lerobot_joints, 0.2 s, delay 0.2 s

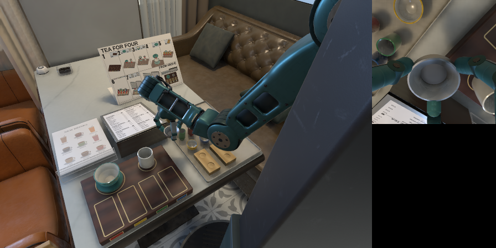R joints -64 18 85 -42 -109 -89, 313 314 132, 0 -1 -100, -77 64 -1, 56, tips 0 -36 152, 31 18 152, -32 19 152. Torso joints 764. Base. Camera -259 191 726, 72 8 -69, 13 -99 2
{"j1.pos": -63.8, "j2.pos": 18.3, "j3.pos": 85.0, "j4.pos": -41.9, "j5.pos": -109.0, "j6.pos": -88.9, "grip.pos": 38, "thumb_x.pos": 0.0, "thumb_y.pos": -35.8, "thumb_z.pos": 152.1, "index_x.pos": 31.0, "index_y.pos": 17.9, "index_z.pos": 152.5, "middle_x.pos": -32.2, "middle_y.pos": 18.6, "middle_z.pos": 152.4, "t1.pos": 764.5, "forward.pos": 0.0, "left.pos": 0.0, "turn_left.pos": 0.0}

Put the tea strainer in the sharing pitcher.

{"j1.pos": -77.2, "j2.pos": 21.3, "j3.pos": 80.4, "j4.pos": -41.3, "j5.pos": -106.7, "j6.pos": -88.8, "grip.pos": 28, "thumb_x.pos": 0.0, "thumb_y.pos": -27.8, "thumb_z.pos": 149.8, "index_x.pos": 19.1, "index_y.pos": 11.5, "index_z.pos": 149.0, "middle_x.pos": -20.3, "middle_y.pos": 12.2, "middle_z.pos": 148.9, "t1.pos": 764.5, "forward.pos": 0.0, "left.pos": 0.0, "turn_left.pos": 0.0}
